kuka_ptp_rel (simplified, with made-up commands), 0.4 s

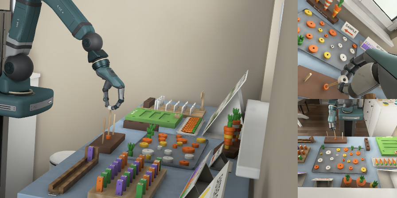R joints 15 2 127 19 0, 489 -102 153, -10 2 -100, 96 -26 -10, 16, tips 15 32 124, 24 63 125, 6 63 124. Torso joints 487. Base. Camera 1016 -1806 515, -22 96 -18, 97 24 10

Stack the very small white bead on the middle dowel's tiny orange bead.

PTP_REL {A1 -0.01, A2 0.64, A3 0.40, A4 -1.04, A5 0.01}
GRIP(0.7)
